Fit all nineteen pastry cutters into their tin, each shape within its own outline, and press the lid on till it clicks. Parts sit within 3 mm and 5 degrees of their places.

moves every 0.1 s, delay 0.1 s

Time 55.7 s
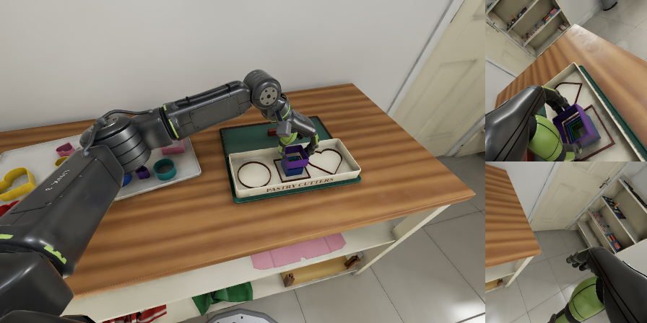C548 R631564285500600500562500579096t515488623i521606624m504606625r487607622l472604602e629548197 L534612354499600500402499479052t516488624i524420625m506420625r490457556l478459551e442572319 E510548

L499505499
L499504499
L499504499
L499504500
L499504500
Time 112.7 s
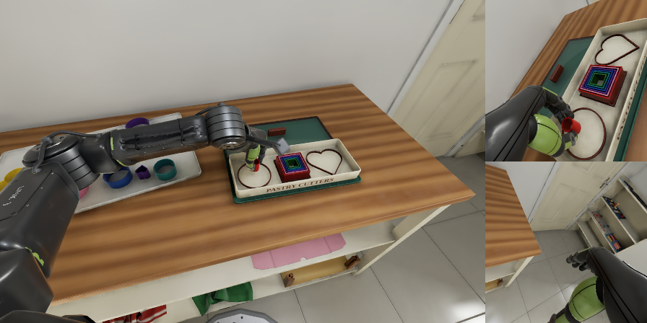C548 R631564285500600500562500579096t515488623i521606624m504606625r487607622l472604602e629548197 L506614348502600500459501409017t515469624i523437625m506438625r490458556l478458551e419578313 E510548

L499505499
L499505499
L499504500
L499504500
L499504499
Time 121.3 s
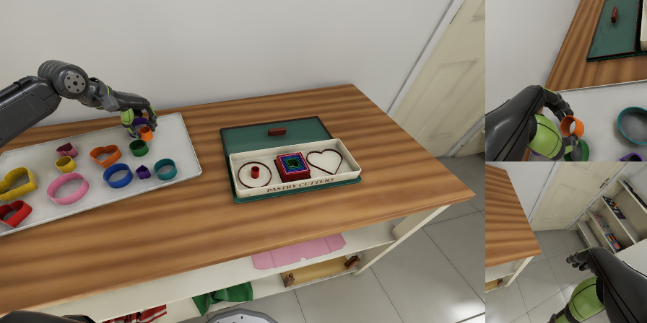C548 R631564285500600500562500579096t515488623i521606624m504606625r487607622l472604602e629548197 L431605370500600500444500417026t515475624i524433625m506434625r490458556l478459551e380564284 E510548

L558499482
L558499483
L558499483
L558499482500501499500
L558499482e528505526
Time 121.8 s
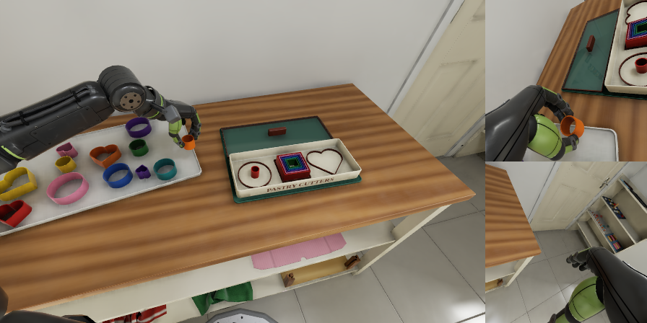C548 R631564285500600500562500579096t515488623i521606624m504606625r487607622l472604602e629548197 L464605361500600500444500417026t515475624i524433625m506434625r490458556l478459551e388567294 E510548

L557500483t500490498i500506499m500503499e532503527
L557499483t500492499i500505499
L556499483
L550499484
L541500487
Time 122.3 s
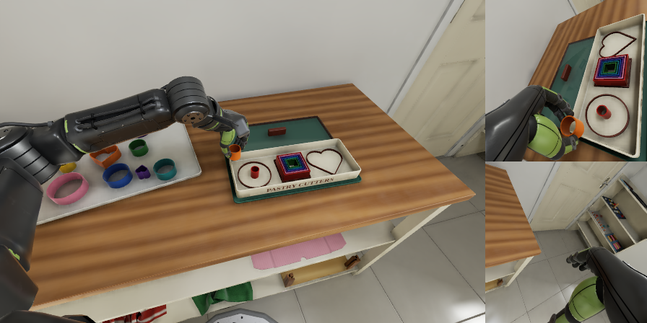C548 R631564285500600500562500579096t515488623i521606624m504606625r487607622l472604602e629548197 L496605351500600500443500418027t514475624i524433625m506434625r490458556l478459551e406570308 E510548

L527503491
L514506495
L505509497
L500511499
L499509500
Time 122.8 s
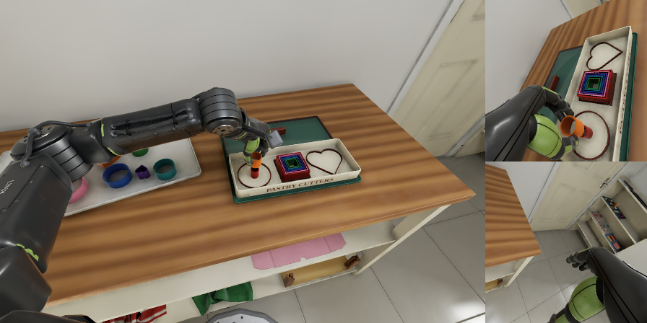C548 R631564285500600500562500579096t515488623i521606624m504606625r487607622l472604602e629548197 L507609348500600500443500418027t514475624i524433625m506434625r490458556l478459551e418573313 E510548

L499506500
L499502499t502491498
hold
hold
hold
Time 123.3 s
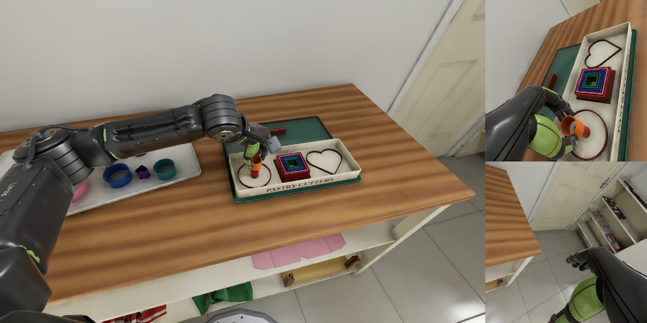C548 R631564285500600500562500579096t515488623i521606624m504606625r487607622l472604602e629548197 L507611348500600500443500418027t515475624i524433625m506434625r490458556l478459551e417575313 E510548

hold
hold
L498499500
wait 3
L499500500499500499500
L499502500
L499504500499500499500
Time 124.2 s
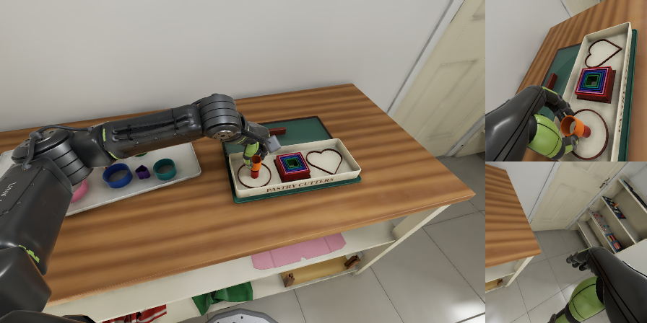C548 R631564285500600500562500579096t515488623i521606624m504606625r487607622l472604602e629548197 L506611349500600500443500418027t515475624i524433625m506434625r490458556l478459551e417575313 E510548

L499505500499500499500
L499504500e499499500
L499504499
L499504499
L499504499
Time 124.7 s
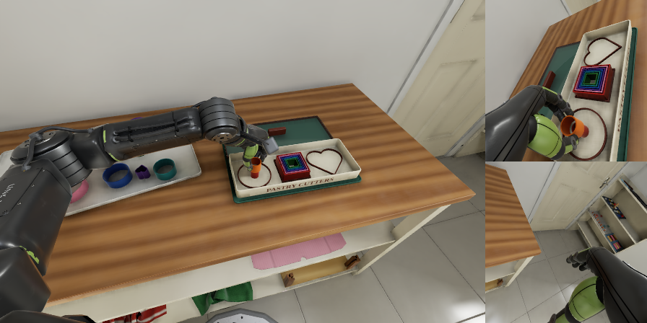C548 R631564285500600500562500579096t515488623i521606624m504606625r487607622l472604602e629548197 L506614349501600499444500417027t515475624i524433625m506434625r490458556l478459551e417575312 E510548

L499504499
L499505499
L499505500
L499504500
L500504499
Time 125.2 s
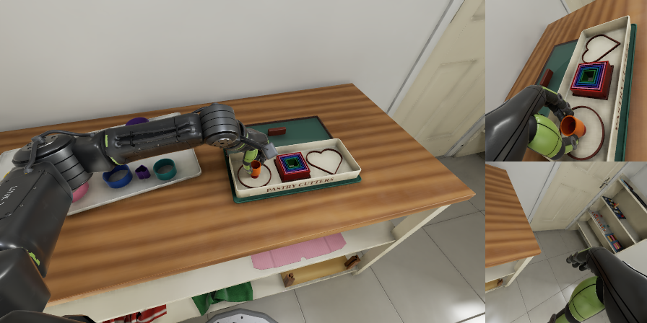C548 R631564285500600500562500579096t515488623i521606624m504606625r487607622l472604602e629548197 L506617349501600499444500417027t515475624i524433625m506434625r490458556l478459551e416577312 E510548

L500504499
L499504500
L499504500
L499504500
L499504499
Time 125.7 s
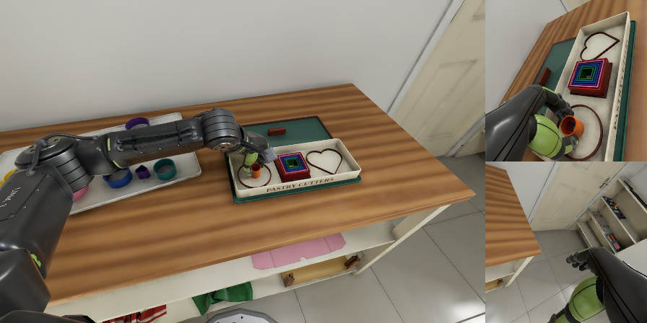C548 R631564285500600500562500579096t515488623i521606624m504606625r487607622l472604602e629548197 L507620349501600499443500418027t515475624i524433625m506434625r490458556l478459551e417578311 E510548

L499503499
hold
hold
hold
Lt501496499i499503499m500501499
Lt500499500i500501500m500501500
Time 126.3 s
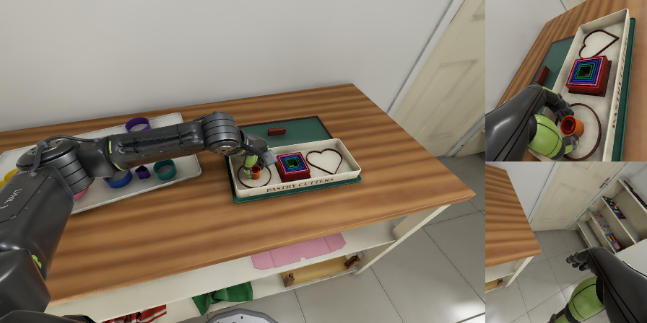C548 R631564285500600500562500579096t515488623i521606624m504606625r487607622l472604602e629548197 L507621349501600499443500418027t515475624i524433625m506434625r490458556l478459551e417579311 E510548

Lt500502500i500498500m500498500
Lt500504500i500496500m500496500
Lt500505500i500493500m500493500r500501502l500501501
Lt500503500r501503503l501503503
Lt500501500i499497500r500501506l501502505
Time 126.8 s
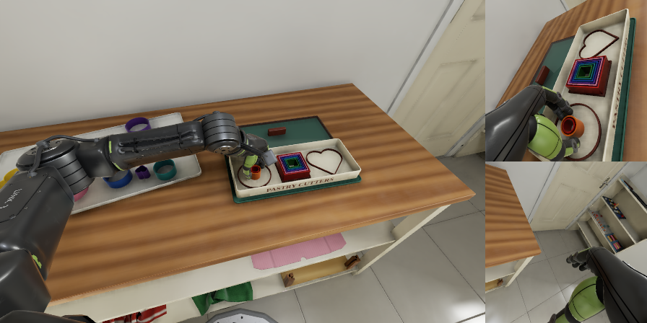C548 R631564285500600500562500579096t515488623i521606624m504606625r487607622l472604602e629548197 L507621349501600499443500418038t515480624i524427626m506428625r490458557l478459552e417579311 E510548

Lr500501504
L499496500l500500502
L499491499501500501500r500500502l500500502
L499484499r500500502
L499476500501500501500r500500502
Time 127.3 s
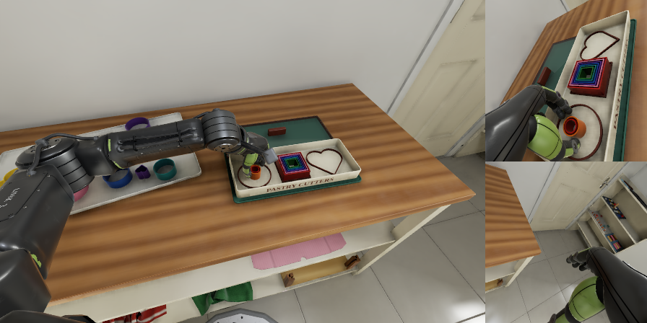C548 R631564285500600500562500579096t515488623i521606624m504606625r487607622l472604602e629548197 L507619349500600499443500418040t515481624i523426626m506426625r490460563l478461557e417578311 E510548

L498473500t500505500i500495500m500494500r500500502l501500502
L497476499r500500502
L488484500500499500500r500500502
L476493501
L461498502500499499500e467494485
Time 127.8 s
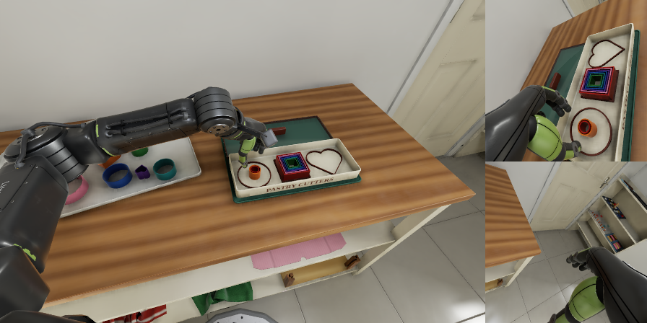C548 R631564285500600500562500579096t515488623i521606624m504606625r487607622l472604602e629548197 L503608349500600500444500417049t515485624i523421626m506421625r490460566l479461559e415573313 E510548

L447499502500498499500e456491477
L438499502500497500500
L435500503
L434500503500498500500
L434499503500497500500
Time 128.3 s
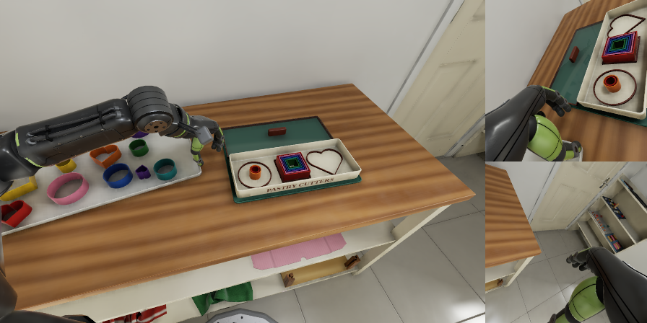C548 R631564285500600500562500579096t515488623i521606624m504606625r487607622l472604602e629548197 L472608350500600500447501415050t515485624i523421626m506421625r490460566l479461559e393569298 E510548

L433499503
L433500504499498501500
L433499504499497501500
L434500504500497500500
L434500504500497500500
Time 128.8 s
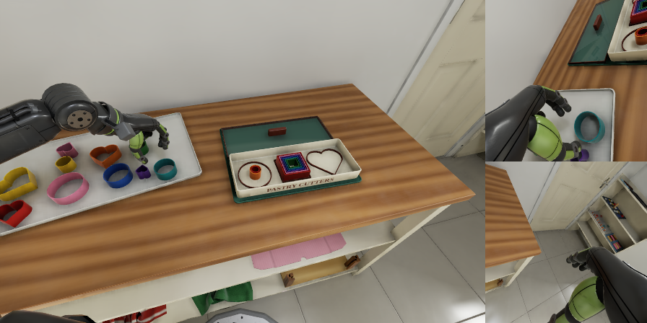C548 R631564285500600500562500579096t515488623i521606624m504606625r487607622l472604602e629548197 L436608352500600500451500413050t515485624i523421626m506421625r490460566l479461559e375562275 E510548

L434499504
L434500504500498500500
L433500504500497501500
L434500504500497501500
L434500504500498501500
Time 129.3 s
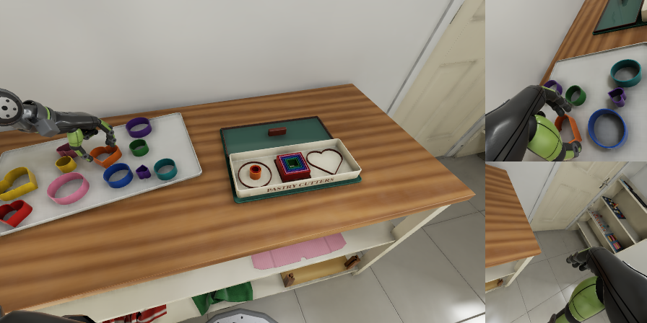C548 R631564285500600500562500579096t515488623i521606624m504606625r487607622l472604602e629548197 L399608353500600500456500410050t515485624i523421626m506421625r490460566l479461559e369555260 E510548

L439500504500498501500
L447500503
L460501502500499500500
L476503502
L489506501500499501500
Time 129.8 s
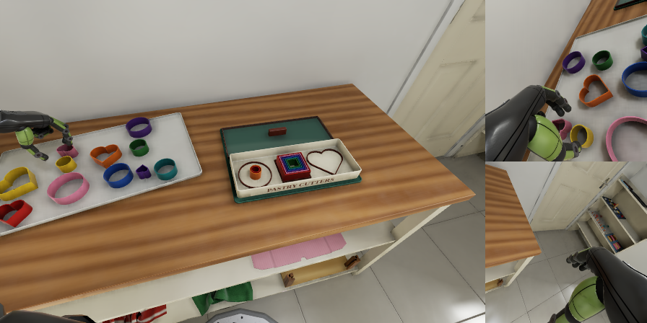C548 R631563285500600500562500579096t515488623i521606624m504606625r487607622l472604602e630548197 L371608354501600500459501409050t515485624i523421626m506421625r490460566l479461559e370555260 E510548

L496509500
L499509500
L501506500
L501503500
hold
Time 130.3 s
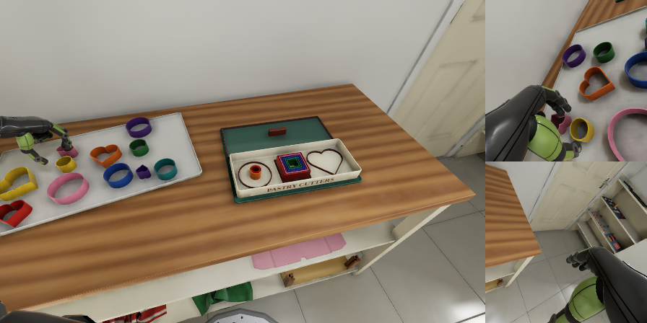C548 R631564285500600500562500579096t515488623i521606624m504606625r487607622l472604602e629548197 L369613355500600500459500409050t515485624i523421626m506421625r490460566l479461559e370555261 E510548

hold
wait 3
L502499501
hold
hold
hold
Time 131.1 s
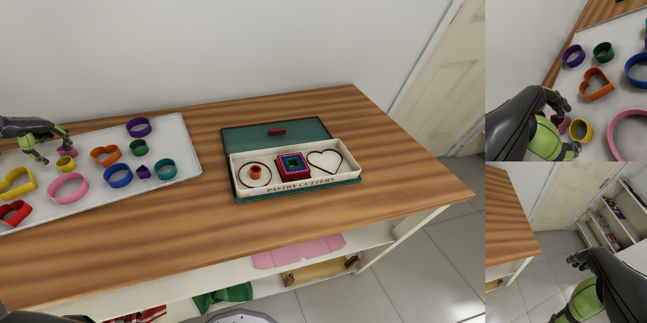C548 R631564285500600500562500579096t515488623i521606624m504606625r487607622l472604602e629548197 L369613355500600500459500409050t515485624i523421626m506421625r490460566l479461559e370556261 E510548

L500502500
L500506500
L500511500
L500515500
L500516500
L500514500
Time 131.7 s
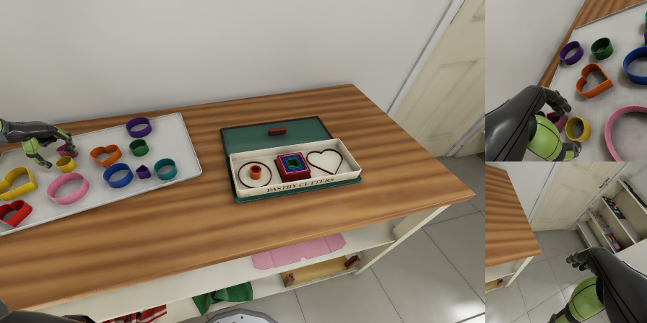C548 R631564285500600500562500579096t515488623i521606624m504606625r487607622l472604602e629548197 L369618355500600500459500409050t515485624i523421626m506421625r490460566l479461559e370556262 E510548

L501510500
L501505500t500494500i500506500m500506500
L500501500i500510500m500511500
Lt500494500i500505500m500505500
Lt500496500i500505500m500505500
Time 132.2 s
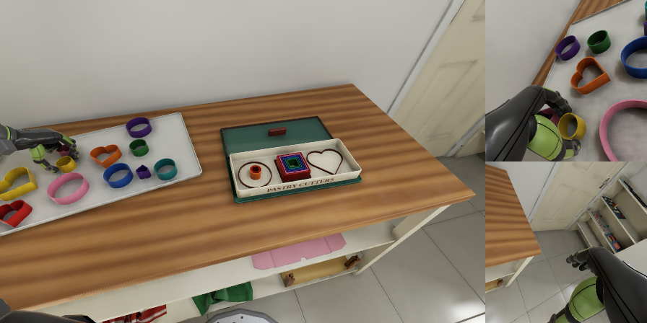C548 R631564285500600500562500579096t515488623i521606624m504606625r487607622l472604602e629548197 L369622355500600500459500409040t515481624i524426626m506426625r490460566l479461559e370557262 E510548

Li500502499m500500499
Lt501491498i500505499m500503499r500500497l500499498
Lt501486497i499506498m500504498l501500497
L501493500i499506499r500500497l501500497
L501485500i499508499m500506499r500500497l501500498
